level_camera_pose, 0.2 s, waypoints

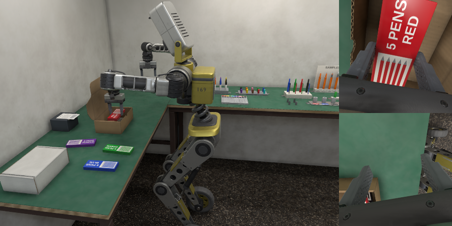R -152 449 1704, 0 100 0, 100 0 4, 74. L -337 589 1441, 0 100 0, -99 0 16, 57. Base. Camera 1432, -1 38 92, 100 3 0
R462612676500600500600500504074 L416647610500600500401500516057 B500500500

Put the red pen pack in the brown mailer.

L415656611500600500401500517054
